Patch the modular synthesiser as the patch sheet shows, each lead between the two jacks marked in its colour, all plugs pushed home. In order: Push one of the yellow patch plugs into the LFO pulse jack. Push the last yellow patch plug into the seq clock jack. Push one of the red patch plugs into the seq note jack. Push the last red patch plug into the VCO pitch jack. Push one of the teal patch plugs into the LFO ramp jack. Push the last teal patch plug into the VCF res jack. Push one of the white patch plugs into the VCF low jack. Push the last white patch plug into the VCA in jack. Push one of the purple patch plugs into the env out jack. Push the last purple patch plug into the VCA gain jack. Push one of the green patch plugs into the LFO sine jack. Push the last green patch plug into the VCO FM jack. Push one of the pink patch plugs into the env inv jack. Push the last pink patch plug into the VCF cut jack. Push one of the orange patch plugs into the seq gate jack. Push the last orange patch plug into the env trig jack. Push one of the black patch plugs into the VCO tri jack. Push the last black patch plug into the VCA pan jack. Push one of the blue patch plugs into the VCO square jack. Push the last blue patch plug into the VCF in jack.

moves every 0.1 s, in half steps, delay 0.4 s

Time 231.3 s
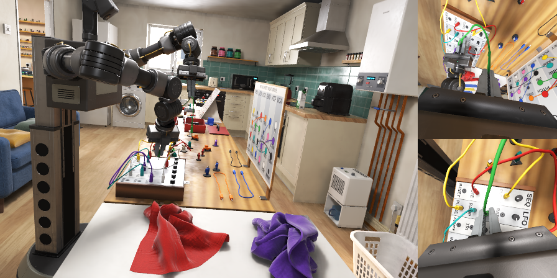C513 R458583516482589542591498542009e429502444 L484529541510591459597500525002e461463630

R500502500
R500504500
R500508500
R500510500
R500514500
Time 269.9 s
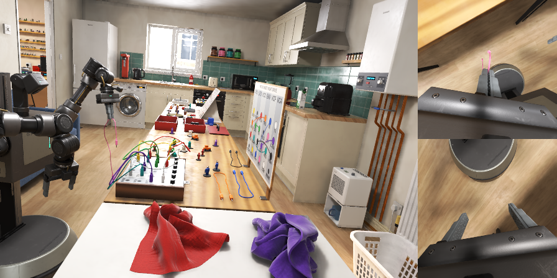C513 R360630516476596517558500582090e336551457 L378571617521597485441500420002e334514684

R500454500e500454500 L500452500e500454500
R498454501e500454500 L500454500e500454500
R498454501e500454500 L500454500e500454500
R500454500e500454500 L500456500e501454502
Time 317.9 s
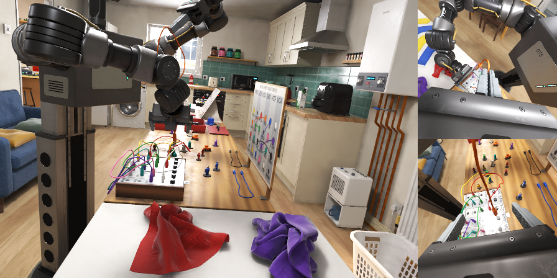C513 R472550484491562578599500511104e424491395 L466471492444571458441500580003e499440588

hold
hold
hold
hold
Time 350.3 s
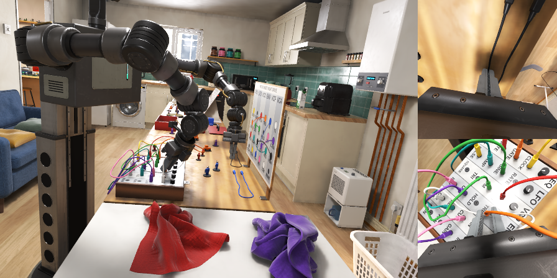C513 R469589492457585529556500583022e458488440 L538602587500598479600500500002e504499639

R524444485 L502464503502504499500
R527428482 L503458510504508499500
R528414481 L505454519509516498500
R529410495502512503500 L506448528515522496500
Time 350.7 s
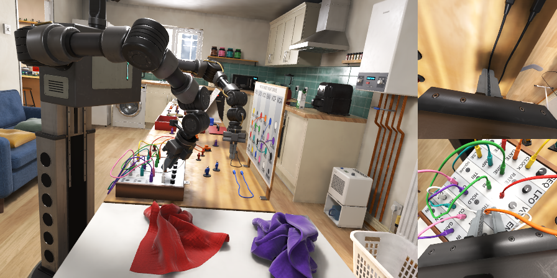C513 R470586491457585529556500583019e458486440 L538601587500598479600500499002e503498640

R533414523506536508500 L509434531518528494500e498450501
R533432550512558513521 L511420534518530491500e496444501
R531452567516572515500 L512408536518534491500e491436504
R530466575520578513540 L516400541522540489500e488438507
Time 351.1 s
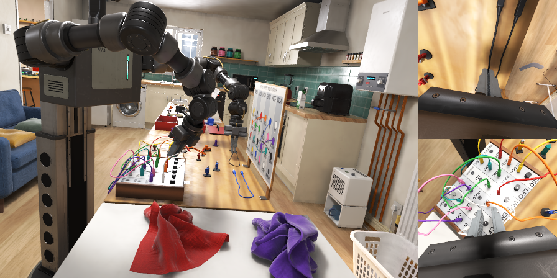C513 R476570488457585530557500582019e456475439 L539592591500599484599499490002e503493641

R531470577521580511532 L519396548526548485500
R534468575523578507539e465574434 L521392554529556483500
R534470572524576505500e468570444 L520386555531562481500
R531472564521570501532 L520380553531566479500
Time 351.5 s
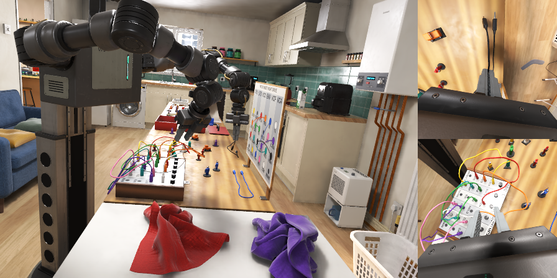C513 R482560500468578554586500550043e452482428 L541575598504600496594495468002e501482642

R526476553520558500500 L519376545531566479500
R520480543516546498500 L519376541530564477500e457436523
R516486531510534497500 L519376535530562477500e452438526
R510492520506522498500 L515374526529562475500e446438528
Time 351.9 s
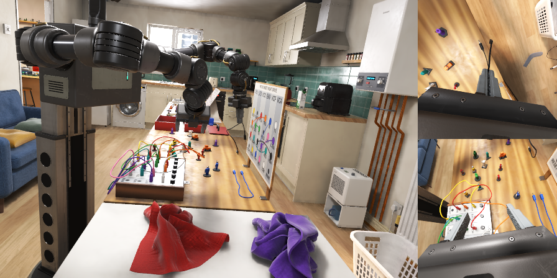C513 R489554513498568573600500503096e446495417 L545553608518598511573494432002e496470645

L508374514526562475500e443448531
L499376498523560475500e440452530
L491384482519554475500e446464528
L483394465515550476500e454472522
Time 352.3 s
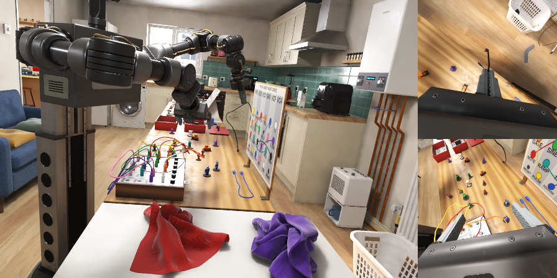C513 R492551520518562576597500478104e445501415 L549530615539590517538501408002e487459650

L478406454511544479500e463478518
L473414445508542481500
L468418439505540484500
L460426427500538487500
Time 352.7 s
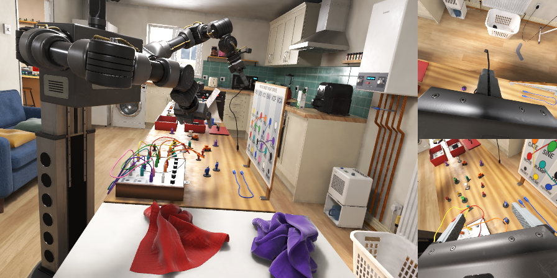C513 R492551520518562576597500477104e445501415 L548507612559580510503511401002e477452656

L453434415497536490500
L446446406495534494500
L443458398494532499500e487462480
L441466396492530503500e489458473
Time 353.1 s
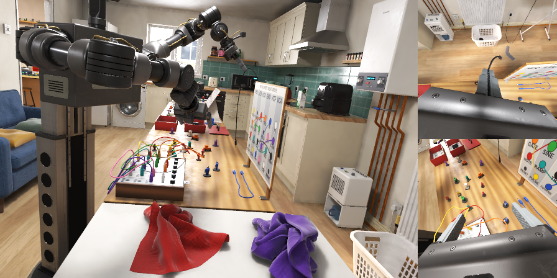C513 R492551520518562576597500477104e445501415 L542491601569573496478516404002e471448658

L440470395492528503500e494460469
L439472396492528503500e503468468
L437474397494528505500
L437472394492528506500
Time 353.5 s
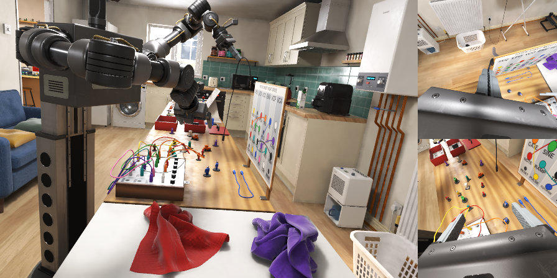C513 R492551520518562576597500477104e445501415 L531482582568571479458514410002e469441654

L439472396492526506500e519474455
L441472399492526506500e518476454
L443474405494524505500e522480453
R500500500 L448476412494522505500e522484453
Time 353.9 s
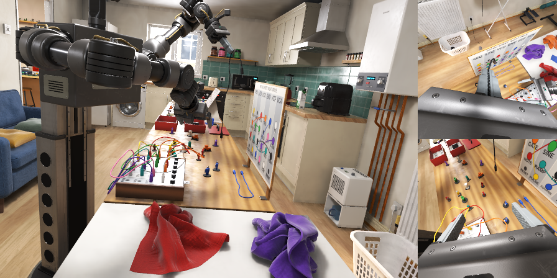C513 R492551520518562576597500477104e445501415 L519477563561571465442509419002e469434647

L454478422495520504500
L459480433495518504500
L464482442495516504500
L468484451497514502500
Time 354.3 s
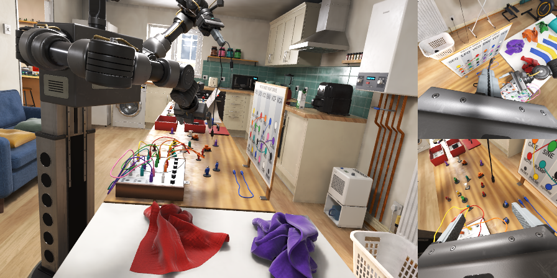C513 R492551520518562576597500477104e445501415 L508471544553571453430505429002e473429638

L474488459497512502500
L479492469498510501500
L485494476498506501500
L492496486498504501500
